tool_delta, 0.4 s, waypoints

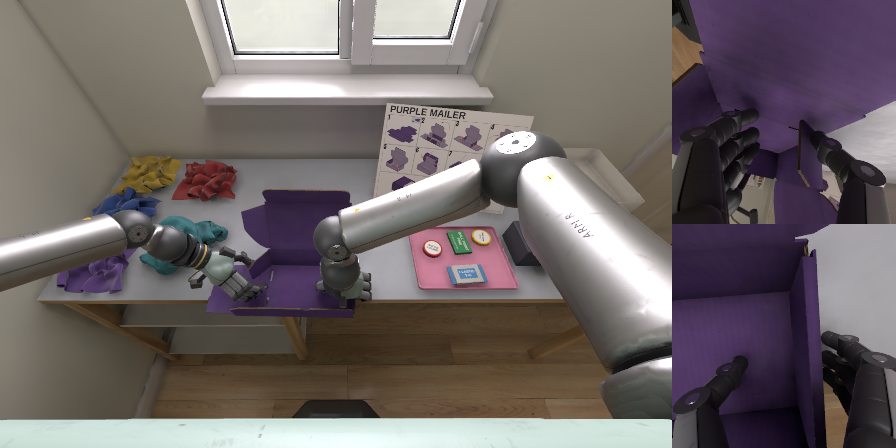R 24 696 324, 7 96 26, 100 -6 -3, 81, tips 0 -51 145, 23 49 147, 0 48 147, -23 49 147. L -211 685 349, 64 77 4, -23 15 96, 57, tips 0 39 145, 23 -36 147, 0 -36 147, -23 -36 147. Base. Head 0 52. Camera 1479, 0 79 61, 100 0 0

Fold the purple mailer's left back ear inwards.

R499501507497500500501t500499501i500500500m500500500r500500500 L468472532490498487499t500498499i500500500m500500500r500500500 B500500500 E499499
